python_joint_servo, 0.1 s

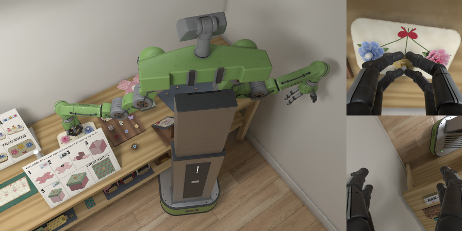R joints 90 -16 92 43 106 164 -74, 78 -609 273, 0 -1 -100, 0 100 -1, 126, tips 18 -74 147, 18 74 147, -18 74 147, -18 -74 147. L joints 83 22 16 59 140 119 -8, 143 694 59, 0 0 -100, -43 90 0, 2, tips 18 9 147, 18 -9 146, -18 -9 146, -18 8 146. Torso joints 795. Base. Camera -792 218 1602, 54 -7 -84, -12 -99 0
right.servo_j([1.576, -0.287, 1.599, 0.752, 1.852, 2.857, -1.296])
right.gripper.move(0.126)
right.move_thumb(0.018, -0.074, 0.147)
right.move_index(0.018, 0.074, 0.147)
right.move_middle(-0.018, 0.074, 0.147)
right.move_ring(-0.018, -0.074, 0.147)
left.servo_j([1.447, 0.383, 0.272, 1.022, 2.447, 2.068, -0.133])
left.gripper.move(0.002)
left.move_thumb(0.018, 0.009, 0.147)
left.move_index(0.018, -0.009, 0.146)
left.move_middle(-0.018, -0.009, 0.146)
left.move_ring(-0.018, 0.008, 0.146)
torso.move(0.795)
base.move(0.000, 0.000, 0.000)

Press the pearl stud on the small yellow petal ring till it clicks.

right.servo_j([1.576, -0.289, 1.602, 0.752, 1.851, 2.858, -1.297])
left.servo_j([1.447, 0.389, 0.263, 1.014, 2.455, 2.053, -0.125])
left.gripper.move(0.004)
left.move_thumb(0.018, 0.010, 0.147)
left.move_index(0.018, -0.010, 0.146)
left.move_middle(-0.018, -0.010, 0.147)
left.move_ring(-0.018, 0.011, 0.147)
